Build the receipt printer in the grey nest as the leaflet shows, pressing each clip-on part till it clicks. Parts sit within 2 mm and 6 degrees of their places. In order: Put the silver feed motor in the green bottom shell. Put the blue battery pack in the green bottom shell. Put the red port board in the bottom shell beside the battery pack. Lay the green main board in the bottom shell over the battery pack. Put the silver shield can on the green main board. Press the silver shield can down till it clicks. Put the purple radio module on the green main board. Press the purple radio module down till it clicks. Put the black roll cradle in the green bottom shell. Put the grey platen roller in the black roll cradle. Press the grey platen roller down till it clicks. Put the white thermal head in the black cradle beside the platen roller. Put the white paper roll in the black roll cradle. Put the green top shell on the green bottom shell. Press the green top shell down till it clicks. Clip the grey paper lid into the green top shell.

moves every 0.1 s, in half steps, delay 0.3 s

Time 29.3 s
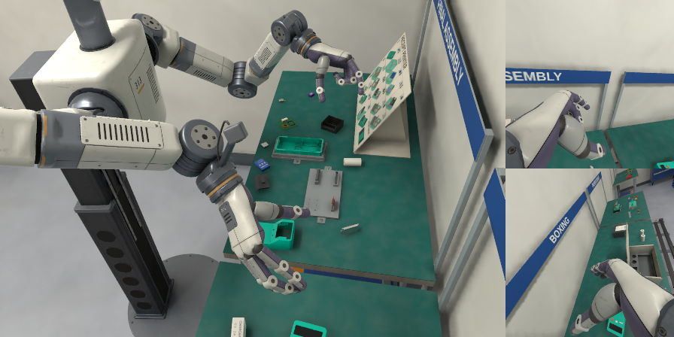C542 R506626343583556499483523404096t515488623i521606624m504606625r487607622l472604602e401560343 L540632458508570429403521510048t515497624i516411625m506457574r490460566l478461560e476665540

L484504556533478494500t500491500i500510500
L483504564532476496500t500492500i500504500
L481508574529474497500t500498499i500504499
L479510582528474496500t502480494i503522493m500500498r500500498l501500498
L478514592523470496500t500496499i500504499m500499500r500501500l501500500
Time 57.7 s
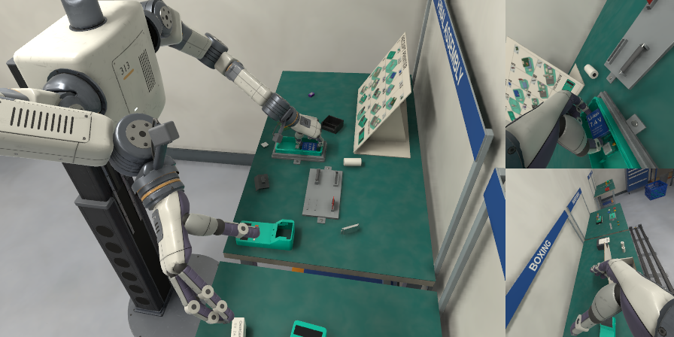C542 R484613326581556485468523408096t515488623i521606624m504606625r487607622l472604602e381548342 L530730530509594534403500523032t515487625i515424625m506456567r490458560l478460554e447656576

Lt500496500i500504500
Lt500501500i500499500m500500501r500500501l500500501
Lt500503500i500498500m500500501r500500501l500501501
Lt500504500i500497500
hold
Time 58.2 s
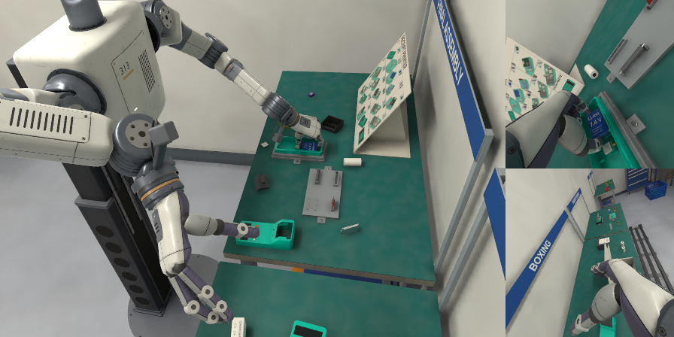C542 R484613326581556485468523408096t515488623i521606624m504606625r487607622l472604602e381548342 L530730530509594534403500523032t515487624i515424626m506456566r490458559l478459553e447656576

L498500500
hold
Lt501504500i501497500
hold
Lt501505500
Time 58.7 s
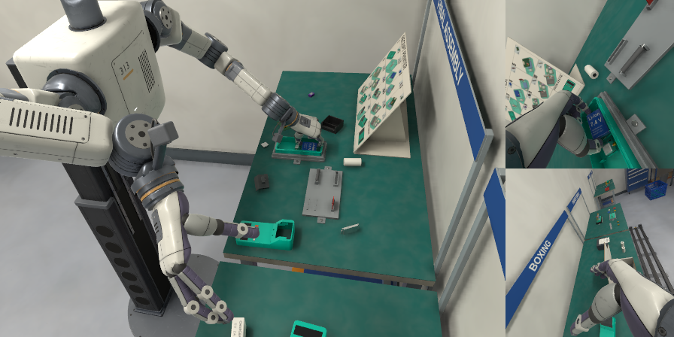C542 R484613326581556485468523408096t515488623i521606624m504606625r487607622l472604602e381548342 L529729530509594534403501523034t514488624i515422625m506456567r490458560l478460554e447656576

Lt501506500i500497500
hold
L500500500t501507500i500496500
hold
L500498500
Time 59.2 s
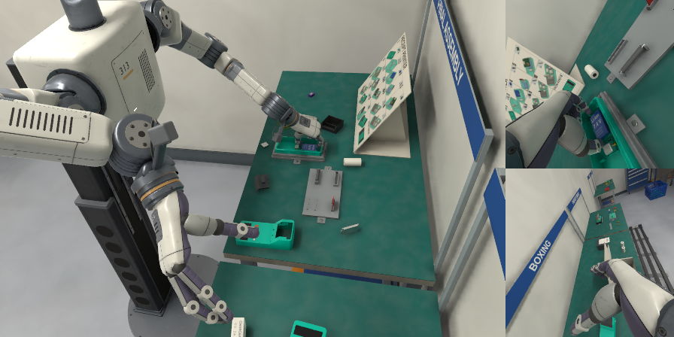C542 R484613326581556485468523408096t515488623i521606624m504606625r487607622l472604602e381548342 L529729530509594534403500523035t515488624i516422625m506456567r490458560l478460554e447656576

L500496500t502507500
L500488500i500496500
L502478500i499497500
L500470498493500494500t501500500
L499468494481502485500t499499500i499501500m500500506r500501505l501501504
